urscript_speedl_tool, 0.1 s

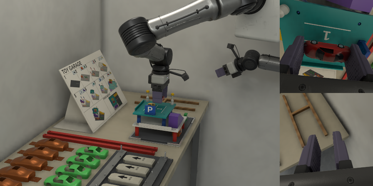R 400 539 1975, -67 50 54, 63 0 78, 23. L 92 559 1646, 0 100 0, -31 0 -95, 67. Base. Camera 724, 1 31 95, 100 -2 0

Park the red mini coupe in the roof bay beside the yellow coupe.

speedl(in_tool([0.000, 0.000, 0.000, 0.00, 0.00, 0.00]), a=5) # right
rq_move(192) # right
speedl(in_tool([0.003, 0.006, 0.070, 0.00, 0.00, 0.00]), a=5) # left
rq_move(86) # left
set_base([0.000, 0.000, 0.00])
